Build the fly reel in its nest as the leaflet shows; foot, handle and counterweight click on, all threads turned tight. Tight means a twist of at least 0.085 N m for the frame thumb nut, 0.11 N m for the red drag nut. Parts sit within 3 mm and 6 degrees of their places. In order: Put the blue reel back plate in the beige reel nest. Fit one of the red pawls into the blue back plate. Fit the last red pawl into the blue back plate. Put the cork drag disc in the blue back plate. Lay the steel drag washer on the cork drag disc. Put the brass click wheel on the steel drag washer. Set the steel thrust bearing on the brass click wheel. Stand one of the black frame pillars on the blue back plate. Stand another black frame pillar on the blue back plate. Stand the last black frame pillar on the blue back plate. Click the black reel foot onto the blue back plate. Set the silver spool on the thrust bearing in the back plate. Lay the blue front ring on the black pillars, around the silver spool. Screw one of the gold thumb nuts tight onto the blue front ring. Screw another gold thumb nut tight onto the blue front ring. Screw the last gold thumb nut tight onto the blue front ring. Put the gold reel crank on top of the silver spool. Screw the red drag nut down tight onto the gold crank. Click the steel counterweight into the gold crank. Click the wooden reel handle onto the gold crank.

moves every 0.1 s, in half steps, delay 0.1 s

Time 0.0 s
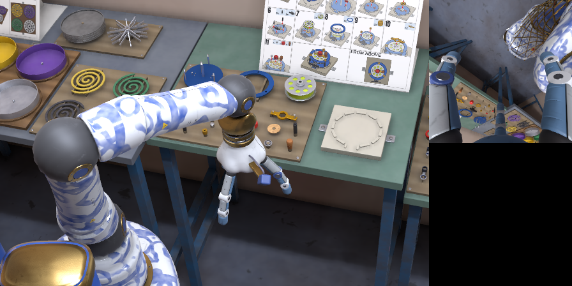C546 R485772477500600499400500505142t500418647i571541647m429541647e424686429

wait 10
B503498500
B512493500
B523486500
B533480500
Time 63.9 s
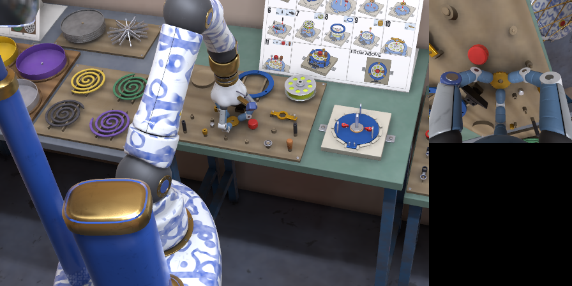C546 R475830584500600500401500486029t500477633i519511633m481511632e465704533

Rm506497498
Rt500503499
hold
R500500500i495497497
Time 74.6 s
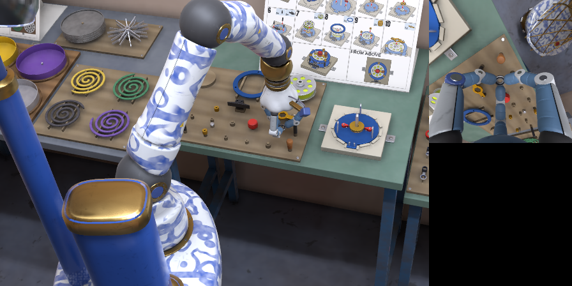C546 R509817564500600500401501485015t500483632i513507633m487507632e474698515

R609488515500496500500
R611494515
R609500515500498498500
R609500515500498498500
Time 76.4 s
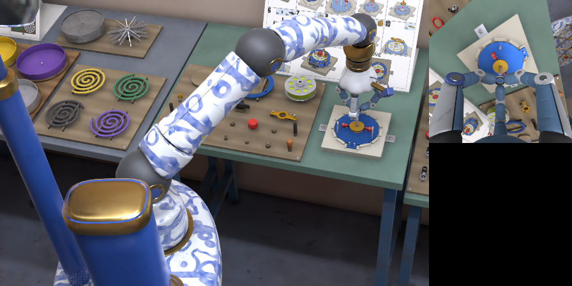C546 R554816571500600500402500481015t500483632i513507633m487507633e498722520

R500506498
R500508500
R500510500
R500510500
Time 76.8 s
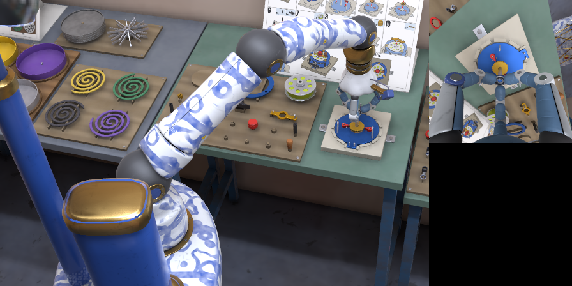C546 R554817571500600500402500481015t500483632i513507633m487507633e498722520

R498512500
R500522500i496496496
R500532500
R500536500
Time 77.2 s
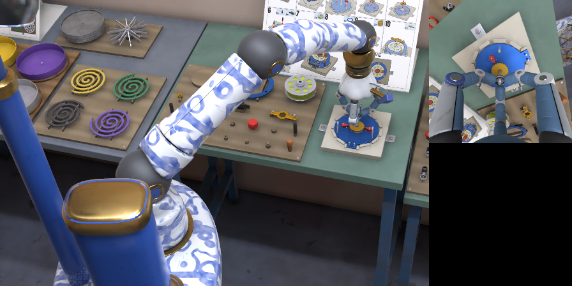C546 R554821571500600500402500481015t500483632i513507633m487507633e499723521

R500532500
R500526500
R500516500
R500506500i495499498
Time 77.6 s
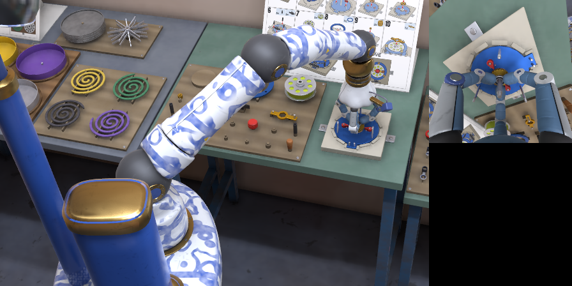C546 R554827571500600500402500481015t500483632i514506632m487507633e500727522

hold
hold
R500500500t500502500i498499499m502498499
Rt500499500i500499500m501500500
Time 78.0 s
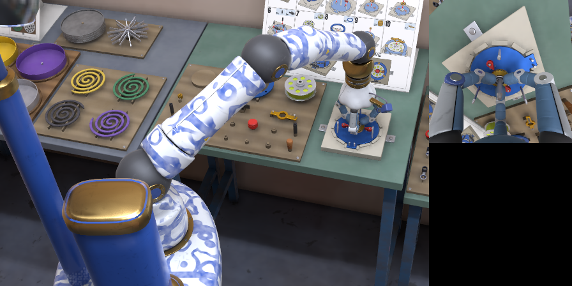C546 R554828571500600500402500481015t500483632i513506632m487507633e500727522

Ri501500500m499501500
Rt500498500i502500500m498501500
Rt500497500i503501500m497502500
Rt500497500i504503500m495503500
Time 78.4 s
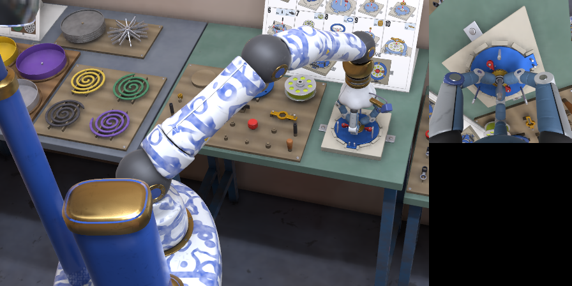C546 R554828571500600500402500481017t500482633i514506632m487508633e500727522

Ri504504500
hold
R500496500i501502500
R500488500
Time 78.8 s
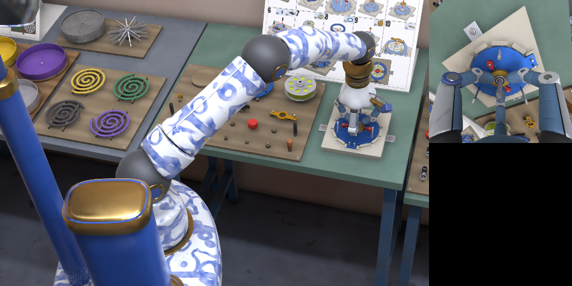C546 R554828571500600500402500481025t500479632i518510632m482510633e500727522

R500472500
R498448500
R494432499500502500500t500503500i498499500m502498500
R480434504500506500500t500502499i498499499m503498499
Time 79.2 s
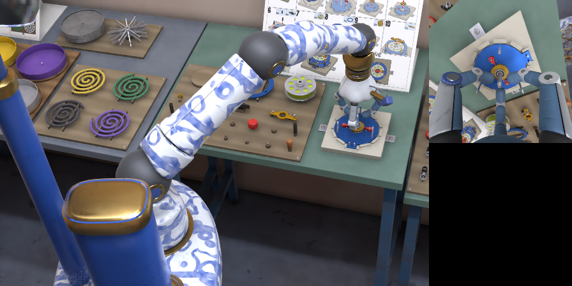C546 R554820571500600500402500481026t500479633i518510632m482511633e499724521

R461448509500510500500t500504498i496498497m505497497
R434470517500514502500t500501500i499500500m501500500
R414490521500520502500t500502500i497499499m503499499e451454510
R399502526500522502500t500500501i500500502m499501501e445454515
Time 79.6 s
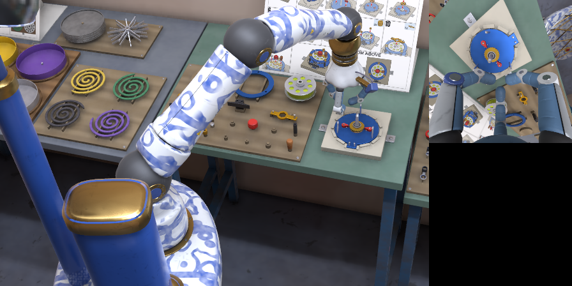C546 R544811573500600500401500489019t500482632i515509631m486508631e493715520

R394504525500524500500t500501500i499499500m502499500
R387508527500526502500t500499500i501500501m498501501
R389510527500526502500t500499501
R391510527500524502500
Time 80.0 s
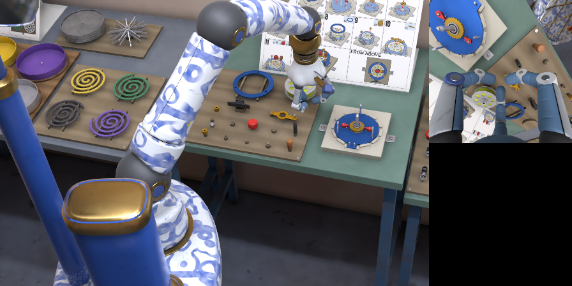C546 R521813578500600500400500508018t500482632i515509632m486509632e481706523

R390510525500524502500
R390510525500526502500
R389512527500524502500
R389512527502524502500
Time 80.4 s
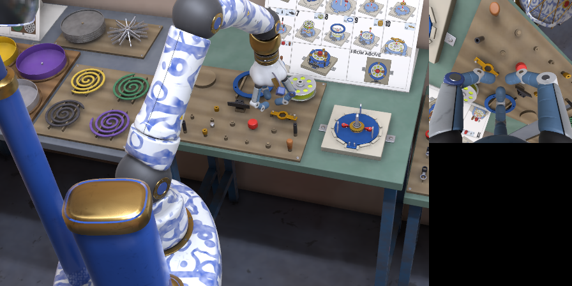C546 R498815583501600500403501526020t500482633i515509632m484509632e470701526

R389510527500524502500
R389510527500526502500
R389510527500526500500
R389510527500526500500
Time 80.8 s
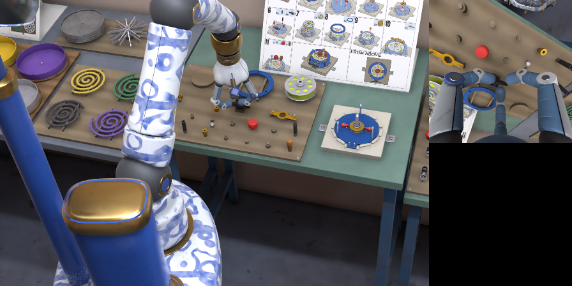C546 R475817589500600500410500543020t500482633i515509632m484509632e459699530

R389510527500524502500
R392512525502524502500
R394512525502524502500
R400510524500522502500
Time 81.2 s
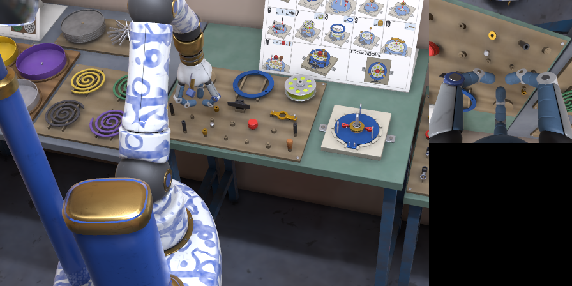C546 R452820594501600500419500558020t500482633i515509632m484509632e448699535

R412508521500520502500
R439504515500514500500
R463502507502508500500
R484502503
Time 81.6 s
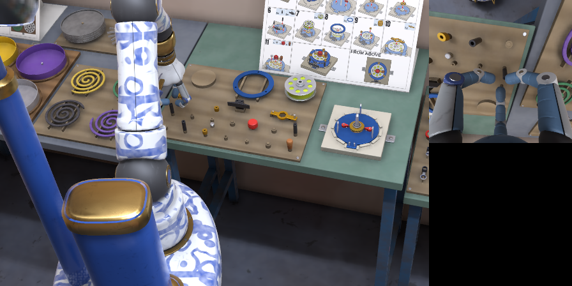C546 R437821597501600500427501568020t500482633i515509632m484509632e439701539

R496500502500502502500
hold
hold
hold
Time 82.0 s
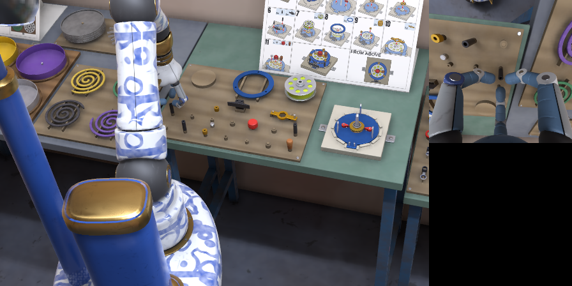C546 R435821598500600500428500569020t500482633i515509632m484509632e438701539

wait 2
R500504500
R500508500
R500514500
R500518500t500503499i498499500m502499500
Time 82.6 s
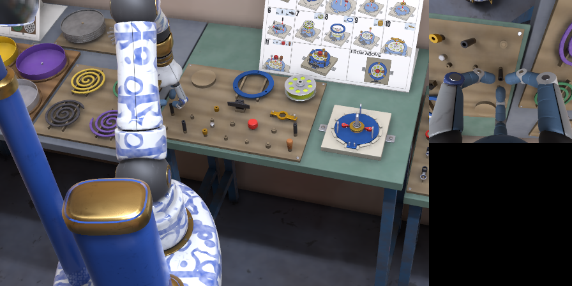C546 R435822598500600500428500569020t500482633i515509632m484509632e438702539

R500518500t500506499i496498500m504497500
R500512500
Rt500504500i496498500m504497500
Rt500504500i496498500m504498500
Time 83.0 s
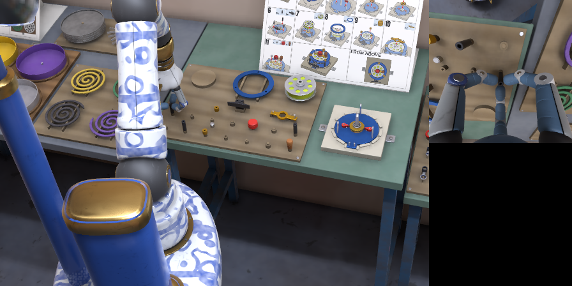C546 R435826598500600500428500569012t500487632i512507632m488507632e438703541

R500500500i496498500m504498500
Rt500504500i496498500m504498500
Rt500500499i498499498m502499498
Rt500502498i496497496m504497496
Rt500504496i493496494m507496494
